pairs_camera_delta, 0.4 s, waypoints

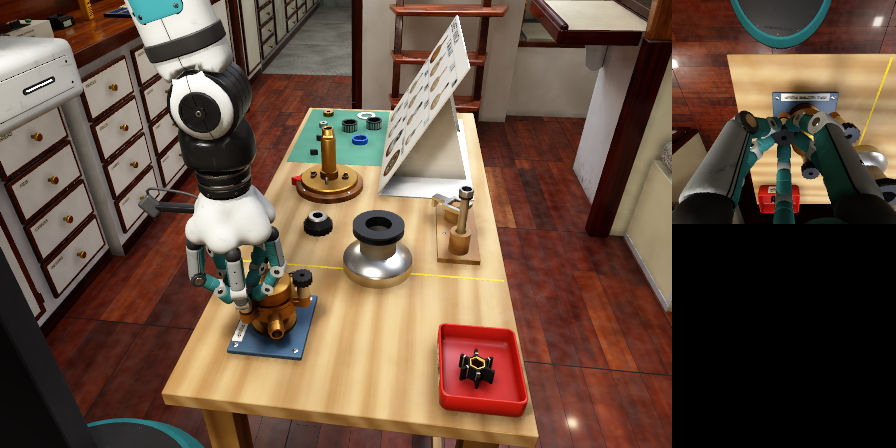R -120 83 647, 2 83 56, 89 -27 37, 22, tips 0 -18 146, 17 -6 146, 12 15 147, -11 16 146, -18 -6 146. Base. Camera 529, -2 -83 -56

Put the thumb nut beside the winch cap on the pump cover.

position x=+0 y=+1 z=+1 rotation rx=+1.2 ry=+41.1 rz=+27.6 grip=-14 thumb thumb_x=+0 thumb_y=+9 thumb_z=-4 index index_x=-10 index_y=+5 index_z=-5 middle middle_x=-9 middle_y=-10 middle_z=-6 ring ring_x=+8 ring_y=-10 ring_z=-6 little little_x=+12 little_y=+4 little_z=-6 | base forward=+0 left=+0 turn_left=+0.0
